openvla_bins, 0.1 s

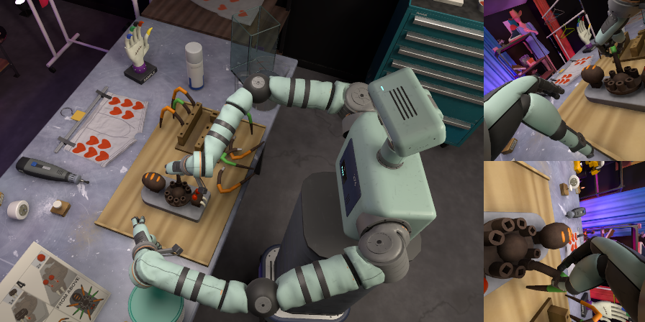R -215 33 1257, -2 8 100, -100 -5 -2, 3, tips 11 29 104, 14 52 106, 6 37 53. L -271 212 1100, 2 17 98, 59 79 -16, 81, tips 13 10 103, 18 -89 104, 3 -90 105. Base. Camera 2173, 5 -55 -83

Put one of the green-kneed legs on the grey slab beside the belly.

128 128 127 128 128 128 19 128 128 128 128 128 128 128 128 128 128 128 128 128 128 128 255 128 128 128 128 128 128 128 128 128 128 128 128
